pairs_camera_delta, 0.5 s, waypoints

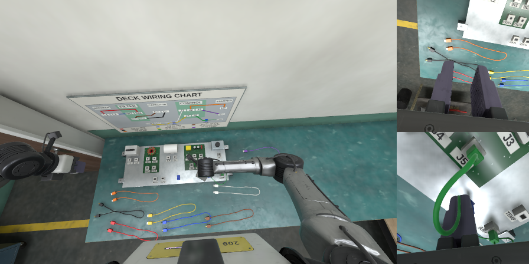R 31 218 737, 0 36 93, 47 -82 32, 0. L -458 134 499, 0 36 93, 100 -6 2, 24. Base. Head -4 69. Camera 851, 0 -36 -93

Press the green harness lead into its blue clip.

R: position x=+21 y=-3 z=-44 rotation rx=+0.0 ry=+2.1 rz=+5.5 grip=+26 | L: position x=+0 y=+0 z=+0 | base forward=+0 left=+0 turn_left=+0.0
